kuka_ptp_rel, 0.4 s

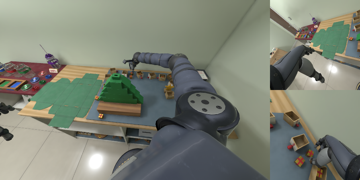R joints 72 56 -89 60 66 -41 37, 662 -506 64, 0 0 -100, 94 -34 0, 25, tips 15 19 124, 15 75 125, 6 43 74, -10 40 66, -21 39 60. L joints 112 56 -90 130 76 -86 74, 460 180 332, 0 0 -100, -100 0 0, 96, tips 15 12 123, 21 -106 124, 4 -106 125, -13 -107 122, -28 -104 102. Torso joints 750. Base. Head -42 50. Camera 108 -51 617, 48 -43 -77, -67 -74 0

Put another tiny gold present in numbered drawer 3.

R: PTP_REL {A1 -0.77, A2 -1.27, A3 -2.61, A4 -2.38, A5 1.67, A6 3.61, A7 -0.16}
R: GRIP(25.0)
L: PTP_REL {A1 0.06, A2 0.01, A3 0.05, A4 -0.02, A5 0.09, A6 -0.04, A7 -0.05}
